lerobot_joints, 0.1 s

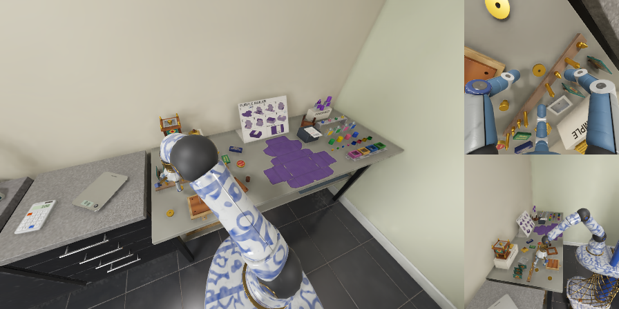R joints -38 39 -12 95 13 33 9, 552 276 95, 23 12 -97, 96 16 25, 82, tips 0 -48 146, 42 25 147, -43 25 147. Torso joints 582. Base. Camera 19 129 759, 68 -19 -70, -27 -96 0
{"j1.pos": -38.2, "j2.pos": 39.1, "j3.pos": -12.0, "j4.pos": 94.5, "j5.pos": 13.4, "j6.pos": 32.6, "j7.pos": 9.1, "grip.pos": 57, "thumb_x.pos": 0.0, "thumb_y.pos": -47.7, "thumb_z.pos": 146.3, "index_x.pos": 42.5, "index_y.pos": 24.8, "index_z.pos": 146.6, "middle_x.pos": -42.8, "middle_y.pos": 24.9, "middle_z.pos": 146.7, "t1.pos": 581.9, "forward.pos": 0.0, "left.pos": 0.0, "turn_left.pos": 0.0}

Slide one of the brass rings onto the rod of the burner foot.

{"j1.pos": -35.5, "j2.pos": 37.5, "j3.pos": -7.9, "j4.pos": 97.5, "j5.pos": 10.5, "j6.pos": 24.2, "j7.pos": -1.5, "grip.pos": 58, "thumb_x.pos": 0.0, "thumb_y.pos": -49.4, "thumb_z.pos": 146.8, "index_x.pos": 41.7, "index_y.pos": 24.4, "index_z.pos": 146.3, "middle_x.pos": -42.8, "middle_y.pos": 24.7, "middle_z.pos": 146.8, "t1.pos": 581.9, "forward.pos": 0.0, "left.pos": 0.0, "turn_left.pos": 0.0}
